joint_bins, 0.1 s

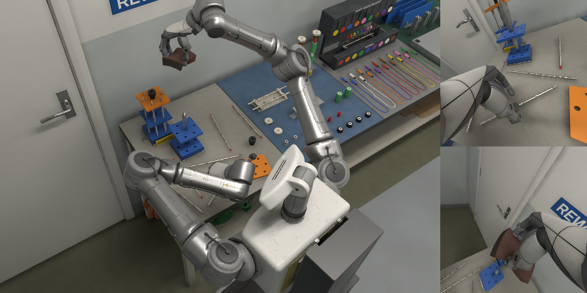R joints 115 46 -53 76 98 -92 39, 645 -43 508, -7 13 -99, 88 47 0, 36, tips 13 20 135, 25 73 136, 7 71 136, -11 74 132. L joints 96 24 -94 141 55 -103 163, 431 -69 37, 8 -20 -98, -94 -35 -1, 9, tips 17 -33 122, 18 -68 123, 7 -47 80, -11 -43 71. Torso joints 568. Base. Camera -240 538 1362, 47 -42 -78, -65 -76 1

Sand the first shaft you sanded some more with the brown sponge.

128 128 128 128 128 128 128 53 128 128 128 128 128 128 128 128 128 128 128 128 128 128 128 128 128 128 128 22 128 128 128 128 128 128 128 128 128 128 128 128 128 128 128 128
